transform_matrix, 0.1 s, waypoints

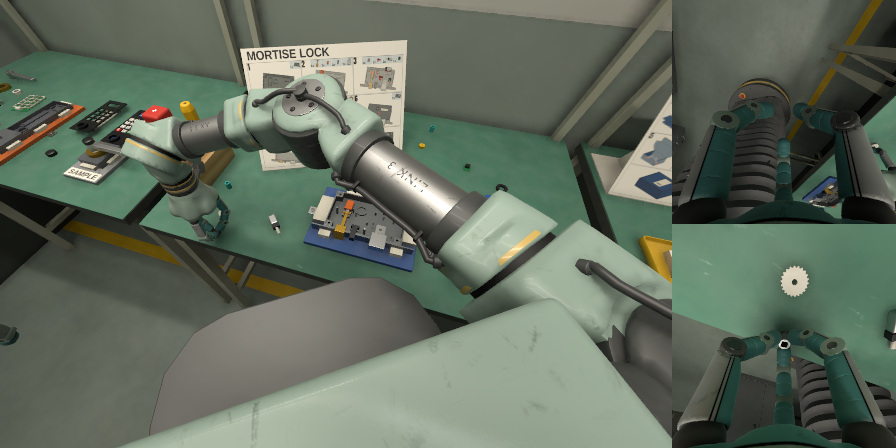R 505 160 27, 0 0 -100, -63 -78 0, 10, tips 0 -12 147, 11 7 147, -12 7 146. L 301 427 169, 0 0 -100, 94 33 0, 41, tips 0 21 147, 18 -11 147, -37 -22 146. Base. Camera 94 -17 541, 54 -17 -82, -29 -96 0
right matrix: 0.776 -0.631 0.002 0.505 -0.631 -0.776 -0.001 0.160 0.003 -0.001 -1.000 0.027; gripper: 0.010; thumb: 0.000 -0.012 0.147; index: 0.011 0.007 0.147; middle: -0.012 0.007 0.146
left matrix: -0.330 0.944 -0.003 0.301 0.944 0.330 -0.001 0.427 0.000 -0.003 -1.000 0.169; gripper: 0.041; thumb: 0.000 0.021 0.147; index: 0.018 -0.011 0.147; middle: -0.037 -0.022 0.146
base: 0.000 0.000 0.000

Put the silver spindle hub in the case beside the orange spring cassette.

right matrix: 0.776 -0.631 0.002 0.495 -0.631 -0.776 -0.001 0.086 0.003 -0.001 -1.000 0.078; gripper: 0.000; thumb: 0.000 -0.005 0.144; index: 0.002 0.001 0.142; middle: -0.004 0.002 0.142
left matrix: -0.325 0.946 -0.002 0.301 0.946 0.325 0.001 0.428 0.001 -0.002 -1.000 0.169; thumb: 0.000 0.020 0.146; index: 0.019 -0.011 0.147
